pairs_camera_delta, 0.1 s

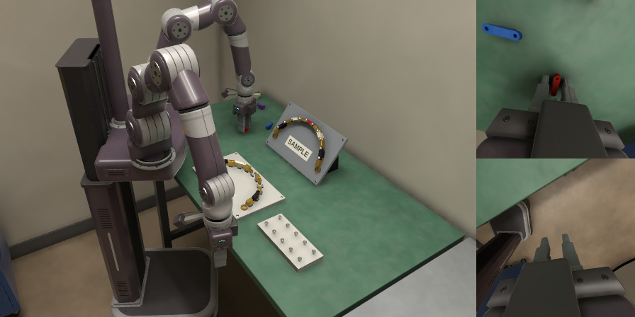R -49 247 1026, -1 81 58, 26 57 -78, 26. L 25 -130 1685, -1 81 58, -60 46 -65, 26. Base. Camera 1753, 1 -81 -59

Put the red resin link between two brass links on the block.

R: position x=+0 y=+0 z=+0 | L: position x=+0 y=+2 z=+2 rotation rx=+0.0 ry=+0.1 rz=-0.2
